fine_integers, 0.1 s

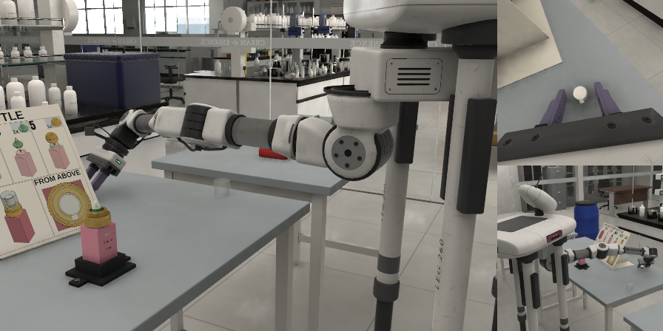R 859 -412 23, 55 44 -71, 63 -77 1, 49. Base. Camera 469 915 428, -3 -97 -25, -100 3 0
85918,-41160,2319,-25393,-9121,-10495,4936,0,0,0

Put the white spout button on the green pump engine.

85918,-41152,2313,-25395,-9124,-10497,1836,3,1,0
